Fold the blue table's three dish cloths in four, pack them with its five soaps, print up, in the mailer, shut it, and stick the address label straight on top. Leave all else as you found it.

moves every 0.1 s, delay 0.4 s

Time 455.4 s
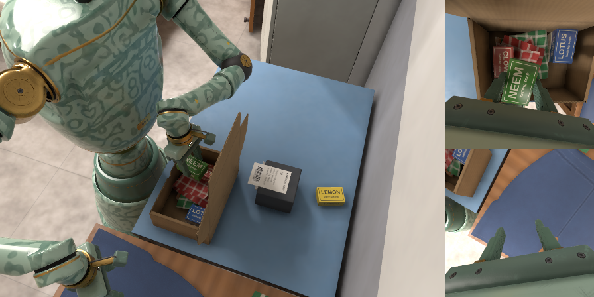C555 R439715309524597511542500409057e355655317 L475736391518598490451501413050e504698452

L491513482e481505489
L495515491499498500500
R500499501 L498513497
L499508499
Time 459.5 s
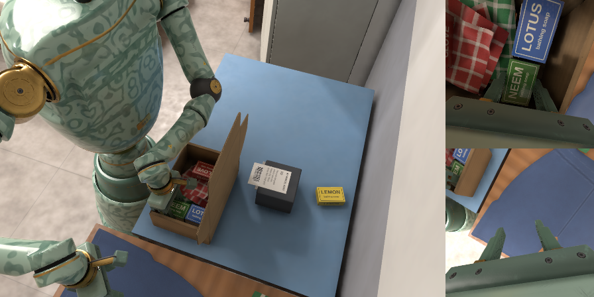C555 R439715309524597511542500409057e355655317 L465757371520598493466500406050e485704441

L500503500
L500499500
L500499501
hold
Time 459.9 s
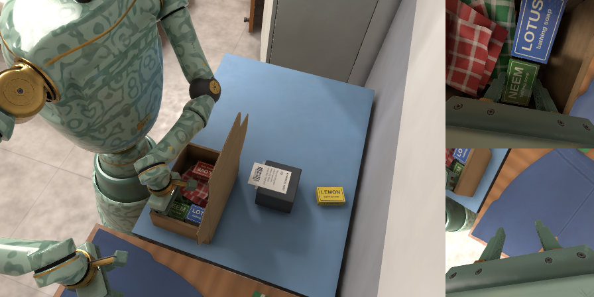C555 R439715309524597511542500409057e355655317 L465759371520598493466500406050e485704441

hold
hold
hold
L500500500500500500508
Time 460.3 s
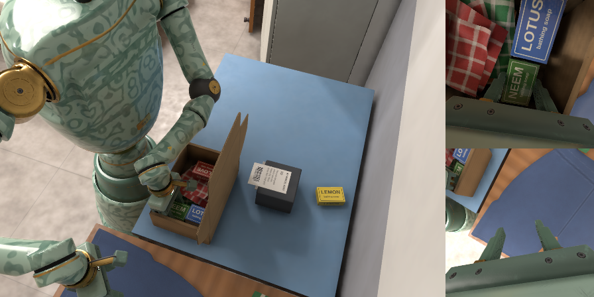C555 R439715309524597511542500409057e355655317 L465759371520598493466500406050e485704441

hold
hold
hold
hold
hold
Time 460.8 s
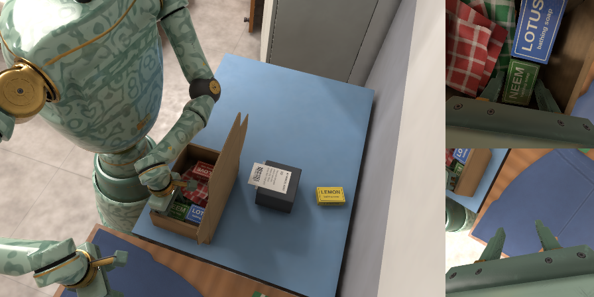C555 R439715309524597511542500409057e355655317 L465759371520598493466500406058e485704441

hold
L500497501
L500494501
L500489500
L500483500
L500478501
L502476503
L505472506
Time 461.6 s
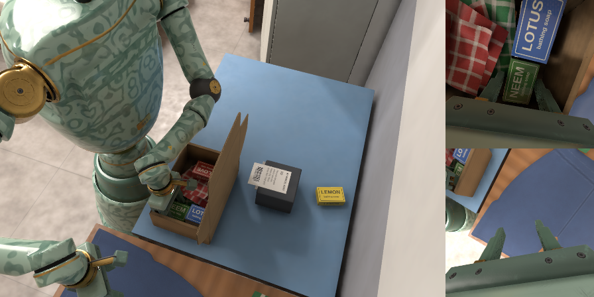C555 R439715309524597511542500409057e355655317 L465758371520598492465500406058e485704441

L508469511
L511471518501503500500
L514477526501506500500
L518485534501509500500
